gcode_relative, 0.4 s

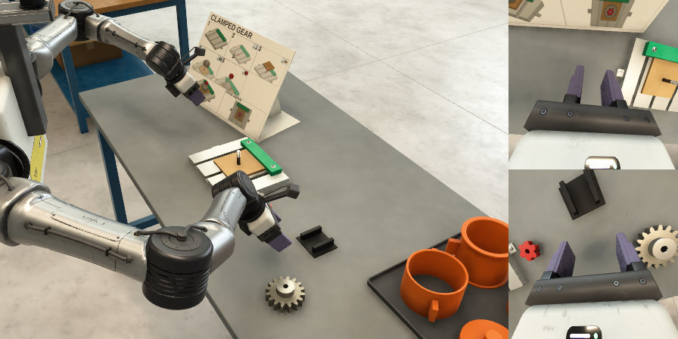R 588 -175 80, 57 2 -82, 4 -100 0, 68. L 487 386 141, 50 16 -85, 32 -95 1, 30. Base. Camera 329 -1018 936, 19 77 -61, 97 -23 0

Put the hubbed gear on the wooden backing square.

T1 G91 G1 X-6.2 Y-89.1 Z0.5 A0.1 B-0.5 C-4.5 S68.0
